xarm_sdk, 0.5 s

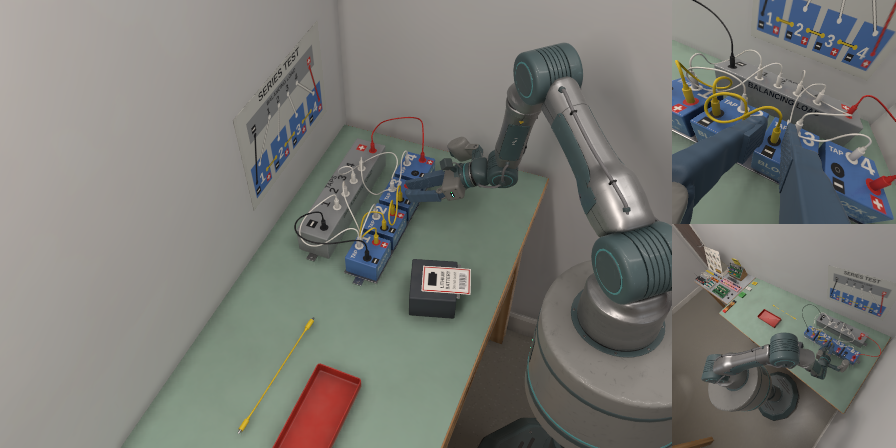R 628 -244 108, 85 31 -42, 34 -94 0, 22. Camera -12 893 1447, 41 -52 -75, -83 -56 -7
arm.set_servo_cartesian([627.7, -243.8, 107.7, 179.6, -64.9, 20.4])
arm.set_gripper_position(212)

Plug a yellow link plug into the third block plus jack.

arm.set_servo_cartesian([564.9, -175.5, 140.8, 181.7, -55.4, 23.2])
arm.set_gripper_position(261)
